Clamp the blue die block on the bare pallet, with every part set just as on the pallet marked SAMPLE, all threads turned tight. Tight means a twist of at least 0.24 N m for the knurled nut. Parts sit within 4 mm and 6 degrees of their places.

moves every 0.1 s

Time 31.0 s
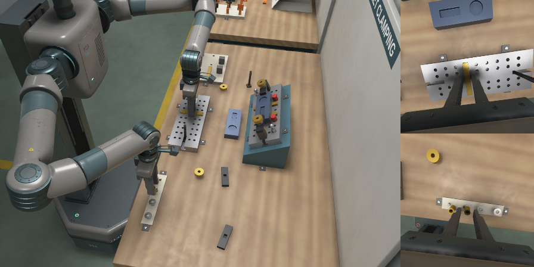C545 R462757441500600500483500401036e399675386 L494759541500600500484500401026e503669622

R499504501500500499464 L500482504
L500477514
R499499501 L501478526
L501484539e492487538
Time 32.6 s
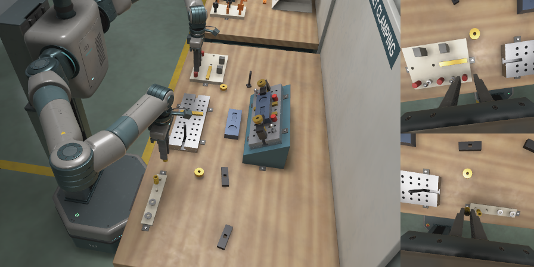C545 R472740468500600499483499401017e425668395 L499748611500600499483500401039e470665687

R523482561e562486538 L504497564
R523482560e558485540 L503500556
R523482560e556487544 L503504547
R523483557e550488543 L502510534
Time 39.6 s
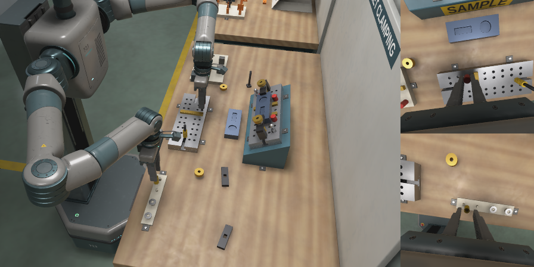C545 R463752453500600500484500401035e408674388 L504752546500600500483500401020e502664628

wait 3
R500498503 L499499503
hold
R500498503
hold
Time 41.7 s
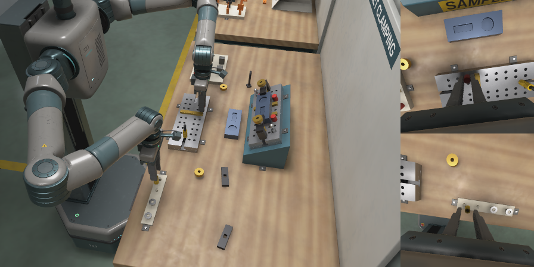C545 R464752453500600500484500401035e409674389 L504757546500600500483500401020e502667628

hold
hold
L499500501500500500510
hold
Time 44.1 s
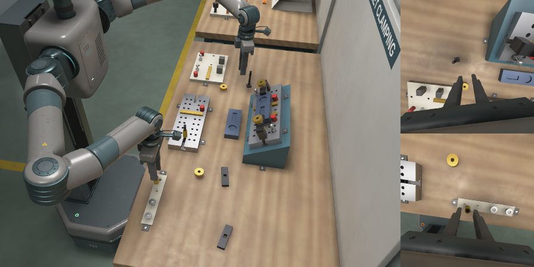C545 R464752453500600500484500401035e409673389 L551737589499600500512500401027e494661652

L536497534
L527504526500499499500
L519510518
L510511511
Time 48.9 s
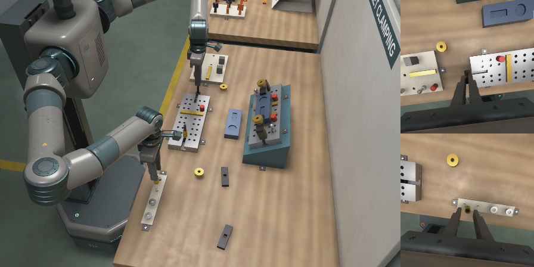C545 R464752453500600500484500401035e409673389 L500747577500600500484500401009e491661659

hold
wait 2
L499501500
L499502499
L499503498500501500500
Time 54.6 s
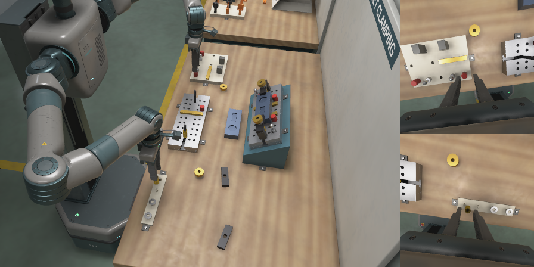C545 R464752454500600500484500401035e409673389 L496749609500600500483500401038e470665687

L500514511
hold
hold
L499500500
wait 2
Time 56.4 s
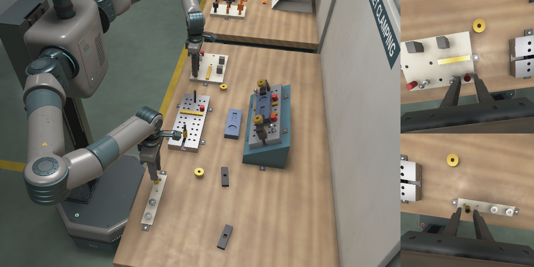C545 R464752453500600500484500401035e409673389 L496757611500600500483500401038e468670689

L499513500
hold
hold
L499499500
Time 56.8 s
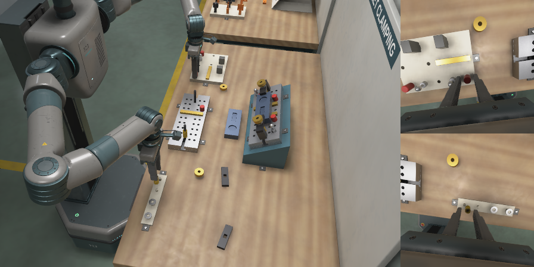C545 R464752453500600500484500401035e409673389 L496760611500600500483500401038e469671689

L499499500500500500462
hold
hold
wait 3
L499497500
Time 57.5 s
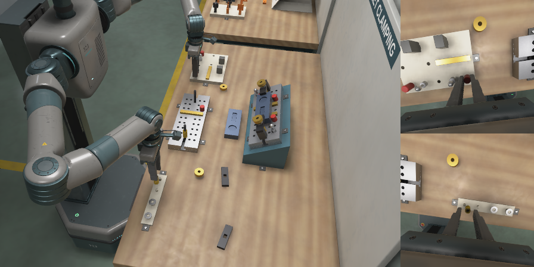C545 R464752453500600500484500401035e409673389 L496760611500600500483500401020e469671689

L499490500e500492500
L499481498
L498473491
L497469482
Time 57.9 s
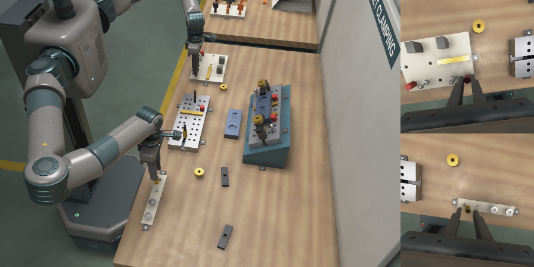C545 R464752454500600500484500401035e409673389 L496755610501600499483500401020e469668689

L495469468
L494470457
L493471446e537480454
L492471440e539478446
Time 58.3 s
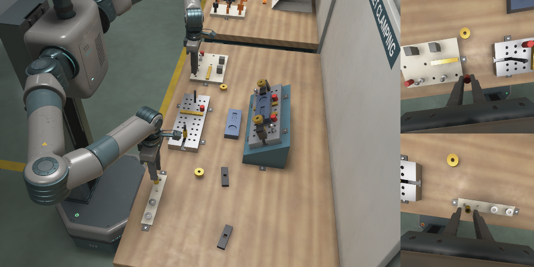C545 R464752453500600500484500401035e409673389 L495746598501600500483500401020e477663680

L492470435e538475442
L491471434e535476438
L491473433e532478436
L491477434e528480434
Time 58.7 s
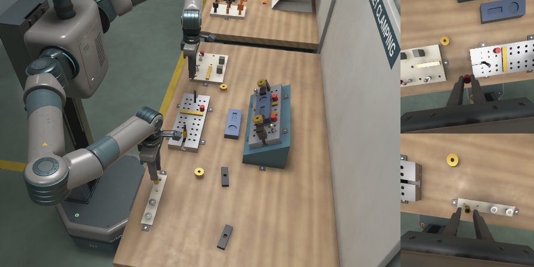C545 R464752453500600500484500401035e409673389 L493736576501600500483500401020e489655660

L491487439
L493498447
L495514464
L497527480
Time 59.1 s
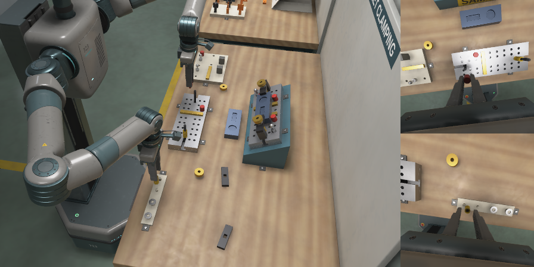C545 R464752453500600500484500401035e409673389 L491734558500600501483501401020e497652641

L498537493
L499539499
L499536501
L499530501e503517496
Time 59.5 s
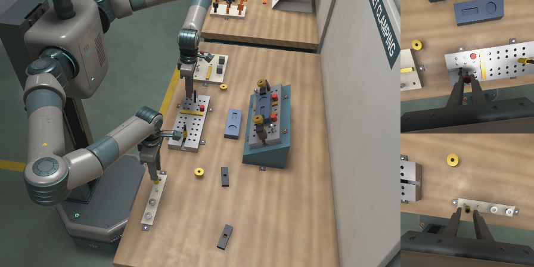C545 R464752453500600500484500401035e409673389 L491747556500600500483500401020e499660638

L499519501e502511497
hold
hold
hold
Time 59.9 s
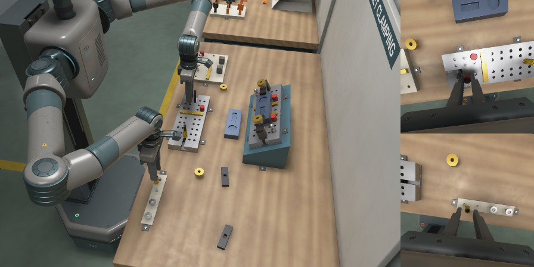C545 R464752453500600500484500401035e409673389 L491752556500600500483500401020e500663638

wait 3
L499499502
hold
L500499502
hold
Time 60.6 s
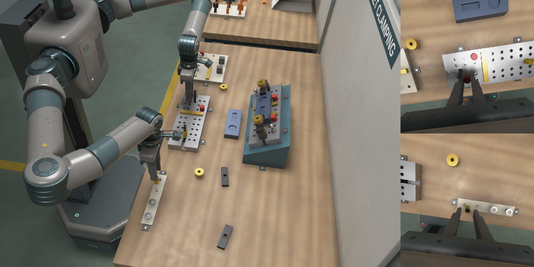C545 R464752453500600500484500401035e409673389 L491752556500600500483500401020e500663638

hold
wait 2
L499500501
L498502501
L498504501
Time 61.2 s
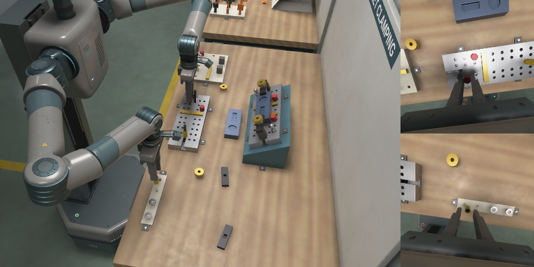C545 R464752453500600500484500401035e409673389 L491752556500600500483500401020e500663638

L498505501
L499506501
L499506502
L499506502
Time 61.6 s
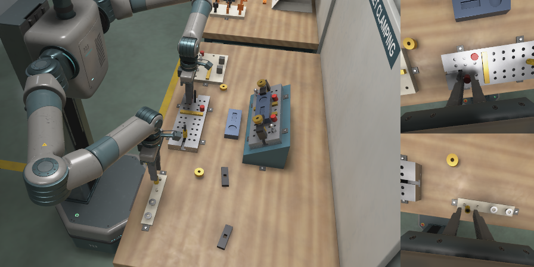C545 R464752453500600500484500401035e409673389 L491754556500600500483500401020e500665638

L499505501
L499505501
L499505501
L499504501
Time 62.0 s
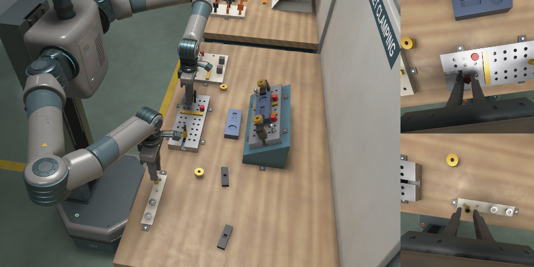C545 R464752453500600500484500401035e409673389 L491756556500600500483500401020e500666638

hold
hold
L499500501
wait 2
L499500501500500500510
hold
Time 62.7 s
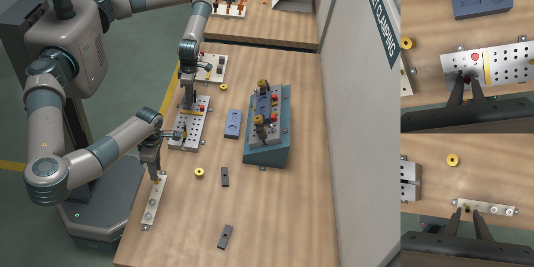C545 R464752453500600500484500401035e409673389 L491757556500600500483500401021e500666638

hold
hold
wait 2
L500495501
L500487501
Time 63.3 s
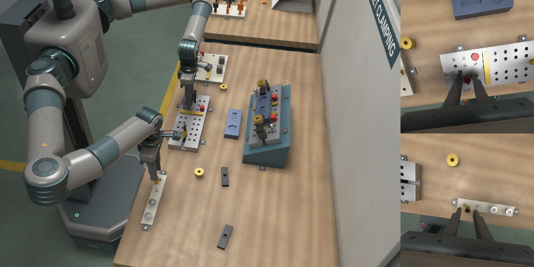C545 R464752453500600500484500401035e409673389 L491756556500600500483500401030e500667637

L500477501
L499468501
L499464502e496476502
L499461502
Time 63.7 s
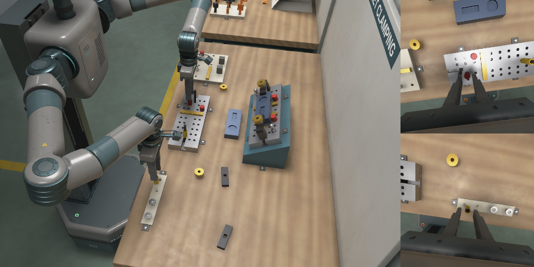C545 R464752453500600500484500401035e409673389 L491747556501600500483500401030e499661638

L502465509500496501500
L506472520500489501500
L511483533500478500496
L514493542500468500500
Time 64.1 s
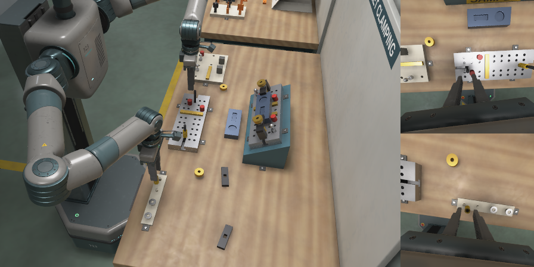C545 R464752453500600500484501401035e409673389 L493738562500600500498500400026e496655645

L516502547500460500500e482500544
L517507549500456500500e481504543
L517509549500454500500
L516511549500454500500
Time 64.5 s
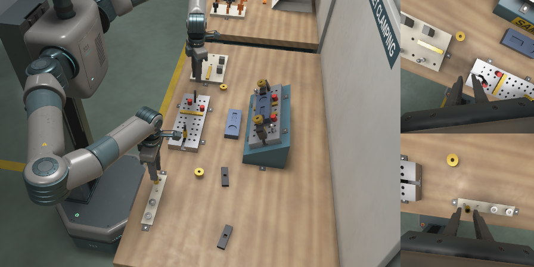C545 R464752453500600500484500401035e409673389 L499740578500600500545500411026e490656659

L516512549500454500500
L517512549501454500500
L517512549501454500500e477509536
L517512549501454500500e477508533
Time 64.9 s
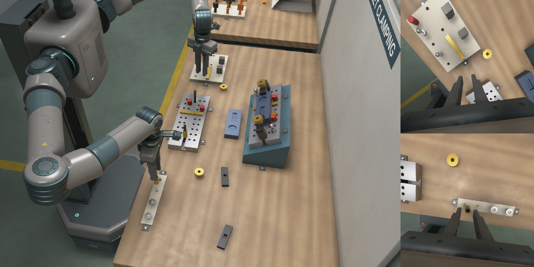C545 R464752453500600500484500401035e409673389 L504744594500600500584500446026e482660673

L517512548500458499500e476507531
L517512547500465499500
L515514544500476499500
L513516539500487500500
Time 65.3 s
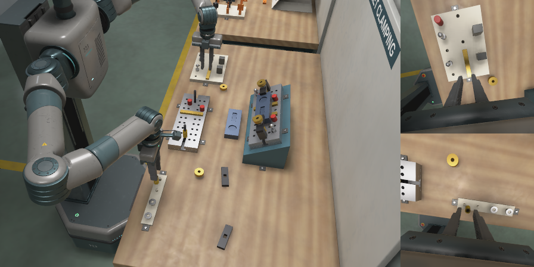C545 R464752453500600500484500401035e409673389 L510749609500600500598500481026e474663683

L510518531
L507519522
L504517513
hold
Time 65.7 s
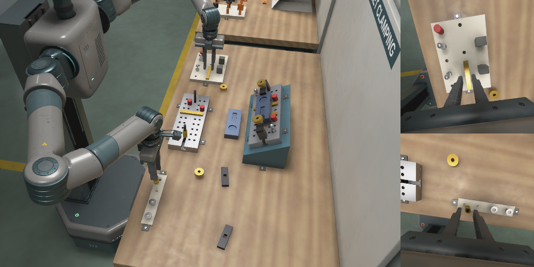C545 R464752454500600500484500401035e409673389 L512755616500600500599500483026e470666687

hold
hold
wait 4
L499499499
hold
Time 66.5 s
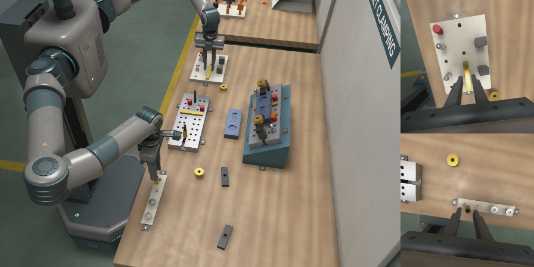C545 R464752453500600500484500401035e409673389 L512756616500600500599500483026e470667687

hold
hold
hold
L499506500500499500500
L499512500500498500500
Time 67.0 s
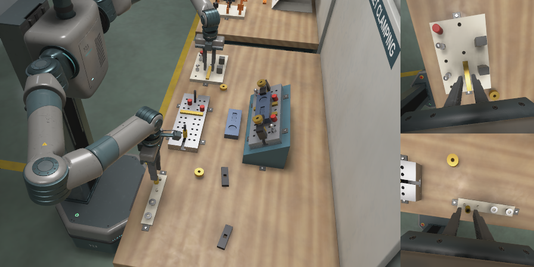C545 R464752453500600500484500401035e409673389 L512756616500600500599500484026e470667687

L499517501
L500515501
L499511501
L499505500500500499474
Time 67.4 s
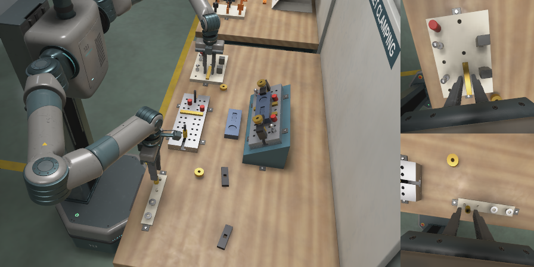C545 R464752453500600500484500401035e409673389 L512761616500600500599500485024e471670687

hold
hold
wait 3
L499498500
L499491500
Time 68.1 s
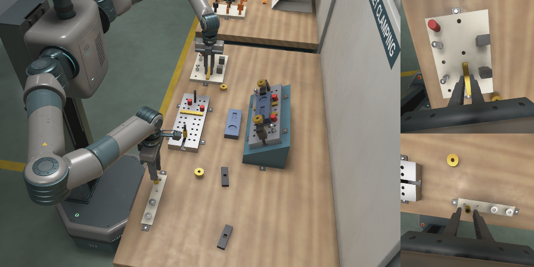C545 R464752453500600500484500401035e409673389 L512762616501600500599499485016e471670687

L499481500e500490499
L499470500e499484499
L498464499
L497462494
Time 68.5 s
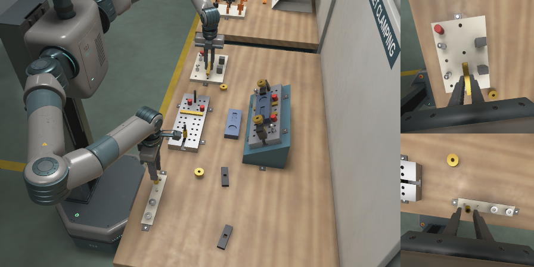C545 R464752453500600500484500401035e409673389 L512753616501600500599499485016e470666687

L495464487501501501500
L493469473500506501500
L490474460500513500500
L486479447500523500500
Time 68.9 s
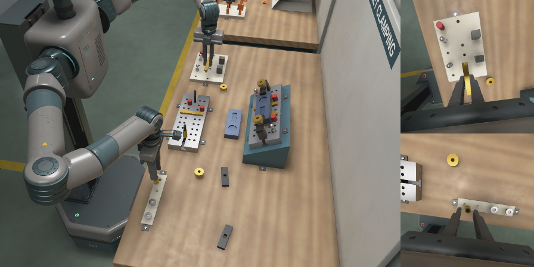C545 R464752454500600500484500401035e409673389 L510743607500600500597500477016e473661684

L484482439500532500500e533484458
L483484435500537500500e535483451
L483484434500539500500
L482486434500540500500
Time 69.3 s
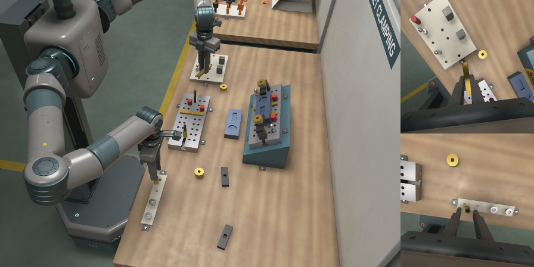C545 R464752453500600500484500401035e409673389 L505738586500600501580500440016e484656669

L482488434500540500500
L482492434499540500500
L482495434499539501500e526496437
L482498434499539501500e523496435
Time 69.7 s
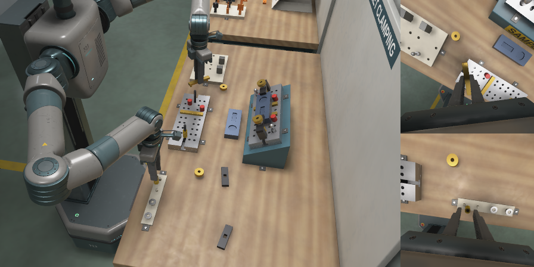C545 R464752453500600500484500401035e409673389 L500736564500600501545501411016e494654650

L482500433500539500500
L482504434500540500500
L483510436499539500500
L484521441499533500500
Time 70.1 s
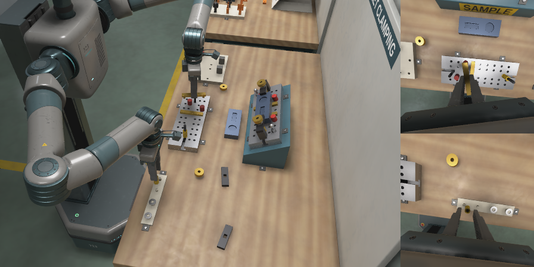C545 R464752453500600500484500401035e409673389 L495738542500600501502501400016e500654627

L486529447499526500500
L488533457499516500500
L491533467
L493529479e502519473
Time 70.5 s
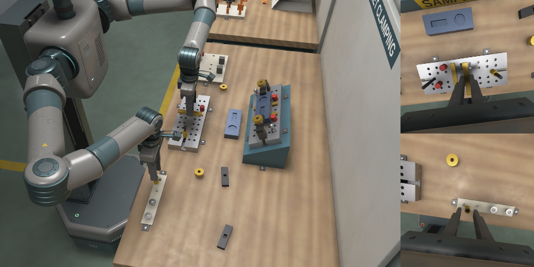C545 R464752453500600500484500401035e409673389 L492748528500600501484501401016e503662611

L496525488
L497516495
hold
L499501500
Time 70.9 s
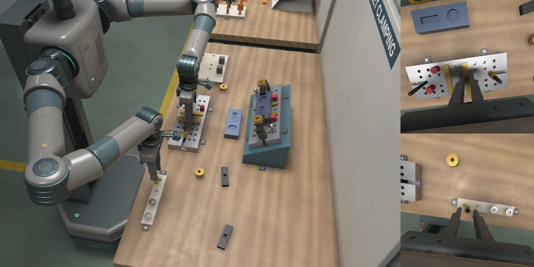C545 R464752453500600500484500401035e409673389 L491754525500600500484500401016e504666607

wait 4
L499499502
L499499503
hold
hold
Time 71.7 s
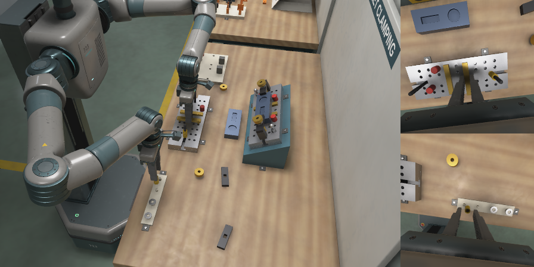C545 R464752453500600500484500401035e409673389 L491754526500600500484500401016e504666607

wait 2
L499500501
L499502500
L498504500500501499500
L498505501
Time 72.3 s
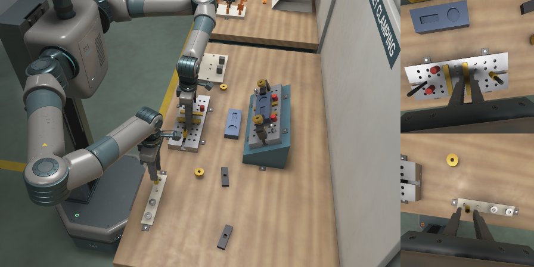C545 R464752453500600500484500401035e409673389 L491755525500600500483500401016e504666607

L499505501
L499505501
L499506501
L499506501
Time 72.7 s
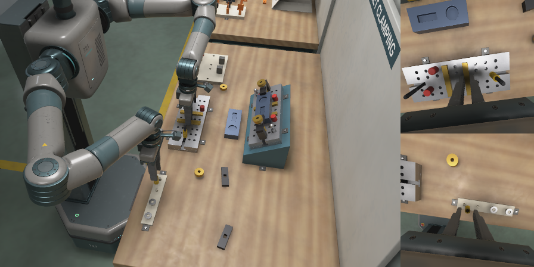C545 R464752453500600500484500401035e409673389 L491758525500600500483501401016e504668606

L499505501
hold
hold
hold
R498505501 L500500501500500500510
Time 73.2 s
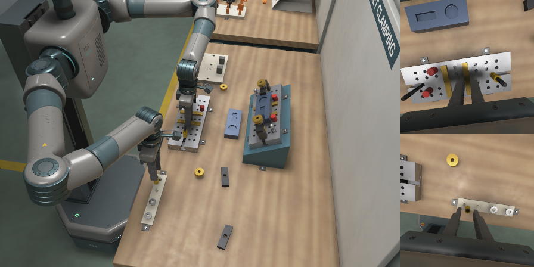C545 R464752453500600500484500401035e409673389 L491759525500600500483500401016e504669606

R498511501500501500500
R498515500
R498514501 L499498501
R499509501 L499490502
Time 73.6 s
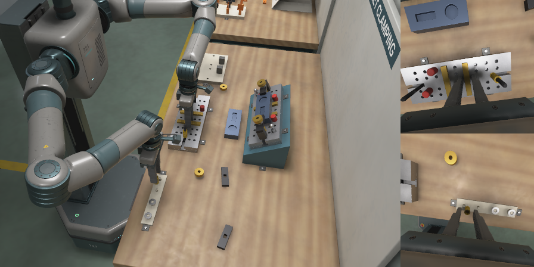C545 R463756453500600500483500401035e409675389 L491759525500600501483501401026e504669606

R499504501499500500465 L499482504
R499501501 L500473510
L501470519500500500513
R499499501500500500500 L502468531
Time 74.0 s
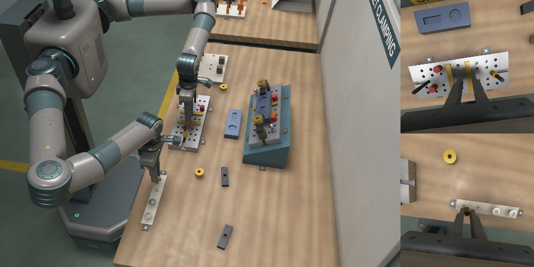C545 R463758453500600500483500401017e410676389 L491752528500600501483501401039e504664609

R499498501 L504467543
R499490502 L505468553e493480556
R500481504 L506471560e489480562
R503474511 L506479564e486485565
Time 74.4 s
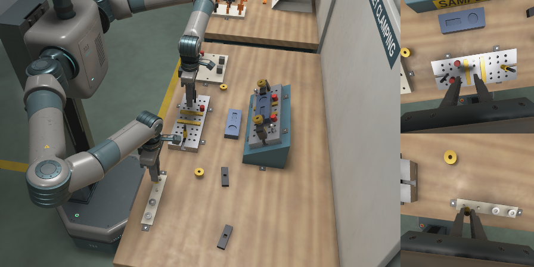C545 R463756453500600500483500401017e410675389 L493742543501600500483500401039e501658626

R505471520 L506487567
R509472531 L506494569
R513475541 L507498570
R516476551e555485524 L507501570
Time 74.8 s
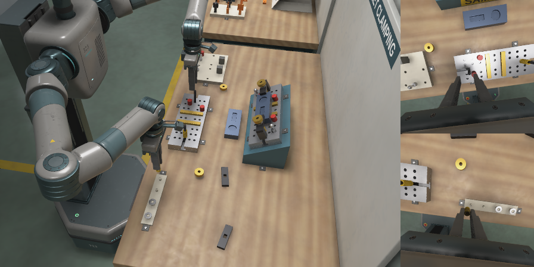C545 R466747461500600500483500401017e418671392 L495739565500600500483500401039e495656649

R518477559e562483531 L507503569
R519476563e565481538 L506505569500500500500
R520476565e564481543 L506506569
R520476565 L506506569
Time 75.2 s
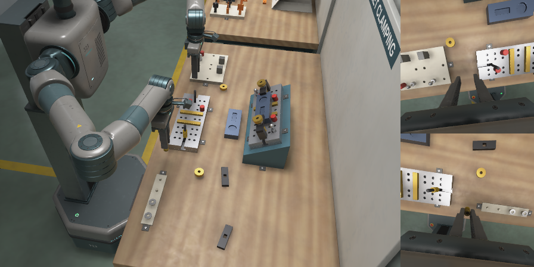C545 R472739481500600500483500401017e438665404 L497740587500600500483500401039e484659671

R520477564 L506506569e457512555
R520480565 L507506569e455510551
R520484565 L507506568
R520489566 L507506568
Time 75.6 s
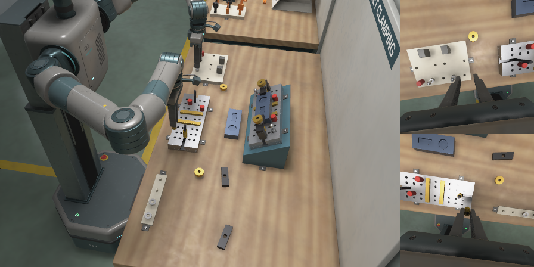C545 R479733502500600499483499401017e457660421 L499742610500600499483499401039e468663689

R520492567 L507505568
R521494567e540495561 L506505568
R521495567e536494563 L506505567
R521495566 L506506563
